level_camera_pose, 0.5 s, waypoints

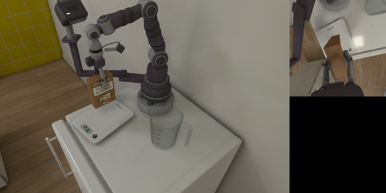R -156 470 601, 0 100 0, 61 0 -80, 34. Camera 680, 1 67 74, 100 -1 0
R461618400500600500561500420034

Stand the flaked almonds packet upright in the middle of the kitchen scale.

R460638403500600500561500421032
